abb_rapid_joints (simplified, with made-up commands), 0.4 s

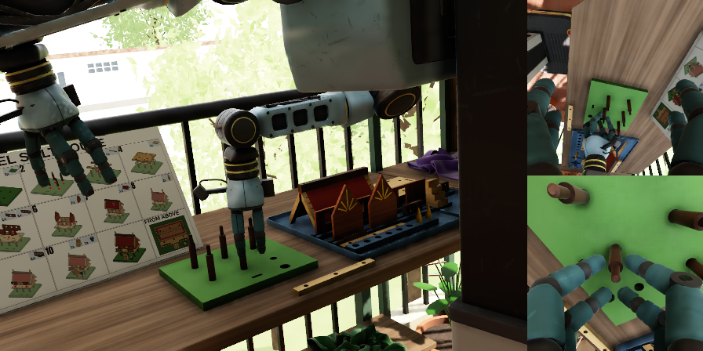R joints 43 16 -76 89 45 -88 109, 393 -9 59, 0 0 -100, 76 -65 1, 18, tips 19 -17 131, 19 17 131, -19 10 129, -19 -11 129. L joints 47 71 -47 115 88 -88 -137, 424 278 258, 2 -21 -98, 100 7 0, 112, tips 19 66 131, 19 -66 131, -19 -66 131, -19 66 131. Torso joints 798. Base. Camera -298 556 398, 73 -65 -23, -68 -73 -11
T_ROB_R: MoveAbsJ [43.0,15.8,-76.1,89.0,44.9,-87.6,109.0], v10, fine, tool0;
T_ROB_R: g_MoveTo 17.5;
T_ROB_R: Set_thumb [18.6,-16.7,130.6];
T_ROB_R: Set_index [18.6,17.1,131.0];
T_ROB_R: Set_middle [-18.6,10.1,128.7];
T_ROB_R: Set_ring [-18.6,-11.3,128.6];
T_ROB_L: MoveAbsJ [46.7,71.2,-47.2,115.1,87.7,-87.8,-137.2], v10, fine, tool0;
T_ROB_L: g_MoveTo 111.7;
T_ROB_L: Set_thumb [18.6,65.9,130.8];
T_ROB_L: Set_index [18.6,-65.9,131.0];
T_ROB_L: Set_middle [-18.6,-65.9,131.0];
T_ROB_L: Set_ring [-18.6,65.8,131.0];
Set_torso [798.3];
Set_base [0.0,0.0,0.0];

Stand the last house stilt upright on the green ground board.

T_ROB_R: MoveAbsJ [43.5,16.1,-75.6,90.5,45.4,-88.9,109.5], v20, fine, tool0;
T_ROB_R: g_MoveTo 20.1;
T_ROB_R: Set_thumb [18.6,-18.2,130.5];
T_ROB_R: Set_index [18.6,18.0,131.0];
T_ROB_R: Set_middle [-18.6,17.1,131.0];
T_ROB_R: Set_ring [-18.6,-17.2,130.9];
T_ROB_L: g_MoveTo 111.1;
T_ROB_L: Set_index [18.6,-66.2,131.1];
T_ROB_L: Set_middle [-18.6,-66.2,131.1];
T_ROB_L: Set_ring [-18.6,66.4,130.9];
Set_base [-0.1,0.1,0.0];
